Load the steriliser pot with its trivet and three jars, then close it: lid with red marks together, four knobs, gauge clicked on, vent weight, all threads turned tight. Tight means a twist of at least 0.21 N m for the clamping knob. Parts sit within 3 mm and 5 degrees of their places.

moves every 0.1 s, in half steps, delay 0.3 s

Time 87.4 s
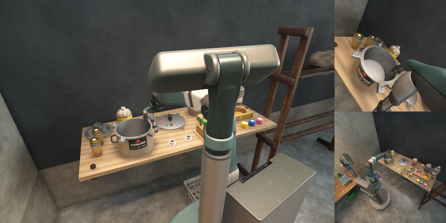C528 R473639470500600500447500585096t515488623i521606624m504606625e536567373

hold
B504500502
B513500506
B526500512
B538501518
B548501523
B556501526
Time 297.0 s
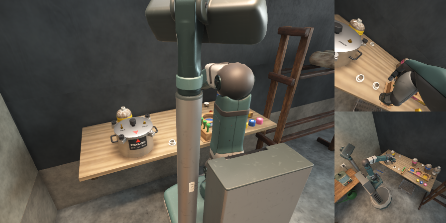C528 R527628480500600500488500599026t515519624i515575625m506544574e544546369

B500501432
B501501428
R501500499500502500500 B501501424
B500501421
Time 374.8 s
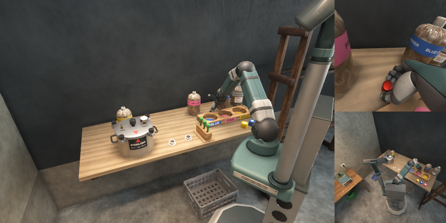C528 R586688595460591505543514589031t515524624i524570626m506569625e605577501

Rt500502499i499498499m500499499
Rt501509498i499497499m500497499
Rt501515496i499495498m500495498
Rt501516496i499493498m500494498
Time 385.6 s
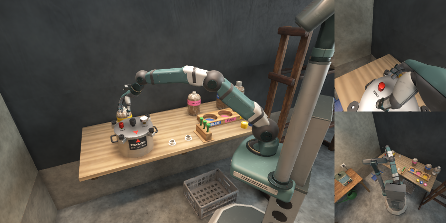C528 R436624486479592466435513575070t515504624i524589626m507589625e551575456

R520480496
R510492497499500498500
hold
hold
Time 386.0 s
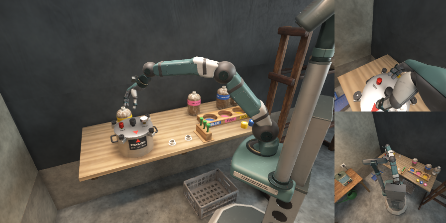C528 R446615483479592467435512575070t515504624i524589626m507589625e562565453

hold
hold
hold
hold
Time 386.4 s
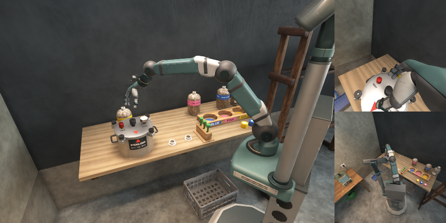C528 R447614483479592466436513575070t515504624i524589626m507589625e563564453

hold
hold
hold
hold
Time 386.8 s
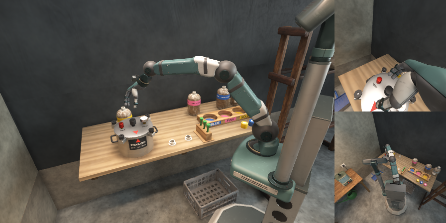C528 R447614483480592466435513575070t515504624i524589626m507589625e563564453

hold
hold
hold
hold
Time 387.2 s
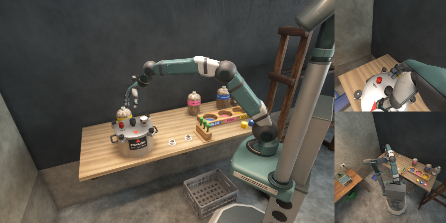C528 R447614483480592466435513575070t515504624i524589626m507589625e563564453

done
